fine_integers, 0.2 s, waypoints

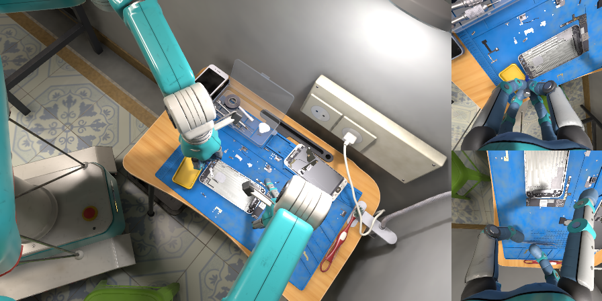R 640 -271 81, 0 0 -100, 99 -14 0, 16, tips 0 -15 111, 93 0 111, 0 14 111, -95 0 110. L 534 -85 98, 8 -6 -99, 83 -54 11, 3, tips 0 8 123, 8 0 123, 0 -8 123, -10 0 123. Base. Camera 474 -329 785, 15 33 -93, 95 -30 5
64037,-27136,8062,-23710,-20547,-4,1562,0,-1455,11127,9299,0,11138,0,1446,11080,-9513,0,10959,53367,-8509,9782,26753,14527,660,330,0,823,12260,827,0,12291,0,-847,12309,-955,0,12343,0,0,0

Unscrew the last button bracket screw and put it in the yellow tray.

64038,-27132,8035,-23709,-20547,1,1579,0,-1456,11123,9613,0,10768,0,1473,11097,-9649,0,10827,53450,-8270,9723,29721,7457,1041,0,0,-198,11703,-771,300,11392,0,845,11312,785,300,11298,1,-1,4
